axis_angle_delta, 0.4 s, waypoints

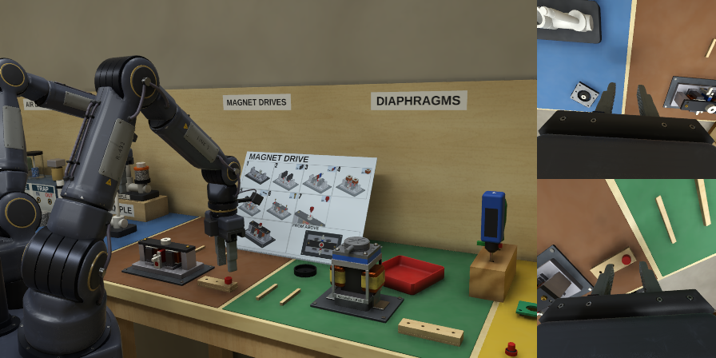R 452 -96 66, 0 0 -100, -10 -100 0, 42. L 402 400 182, 0 0 -100, 35 -94 0, 35. Base. Camera -184 -1082 499, 60 77 -20, 78 -62 -4

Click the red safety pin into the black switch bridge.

right position: 0.0 0.0 -0.7; rotation: 0.04 -0.47 -0.88 0.2
left position: 0.0 0.0 0.0
base: 0.0 0.0 0.0
